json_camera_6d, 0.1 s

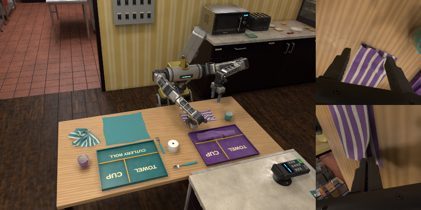R 218 121 1823, -24 13 96, 17 98 -9, 2. L 446 -50 1906, -4 81 59, 46 54 -71, 60. Base. Camera 1178, 4 -81 -58
{"right": {"position": [0.218, 0.121, 1.823], "rotation": [0.955, -0.140, 0.260, 0.168, 0.982, -0.088], "gripper": 0.002}, "left": {"position": [0.446, -0.050, 1.906], "rotation": [0.888, -0.240, 0.393, 0.459, 0.536, -0.709], "gripper": 0.060}, "base": [0.000, 0.000, 0.000]}

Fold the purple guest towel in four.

{"right": {"position": [0.218, 0.121, 1.823], "rotation": [0.955, -0.140, 0.260, 0.167, 0.982, -0.086], "gripper": 0.014}, "left": {"position": [0.446, -0.050, 1.906], "rotation": [0.887, -0.240, 0.393, 0.459, 0.536, -0.709], "gripper": 0.060}, "base": [0.000, 0.000, 0.000]}
